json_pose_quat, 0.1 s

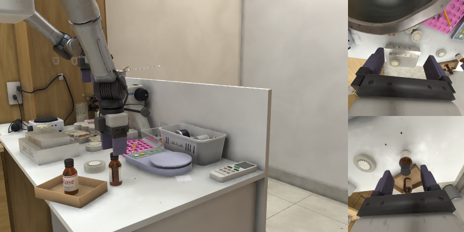R 180 -490 113, 0 0 -100, 0 -100 0, 64. L 308 -41 279, 0 0 -100, 0 -100 0, 94. Camera -186 -1260 364, 60 78 -19, 79 -61 -2
{"right": {"position": [0.180, -0.490, 0.113], "rotation": [0.001, -1.000, 0.001, 0.001], "gripper": 0.064}, "left": {"position": [0.308, -0.041, 0.279], "rotation": [0.000, 1.000, 0.000, 0.000], "gripper": 0.094}}

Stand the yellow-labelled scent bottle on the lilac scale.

{"right": {"position": [0.181, -0.489, 0.080], "rotation": [0.000, -1.000, 0.002, 0.001]}, "left": {"position": [0.308, -0.040, 0.279]}}
